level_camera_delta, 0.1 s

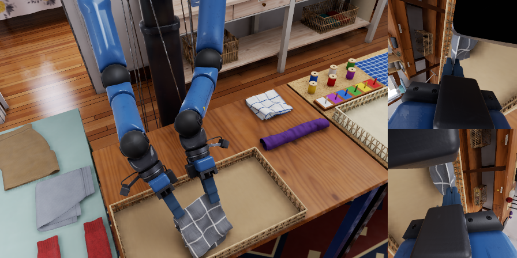R -97 747 441, 46 75 -48, 31 -64 -70, 2. L 1 747 483, 26 77 -59, -32 64 70, 7. Base. Camera 872, -5 70 72, 100 7 0

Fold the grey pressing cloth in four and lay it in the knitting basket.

R496505510501500500499 L496505510500500500501
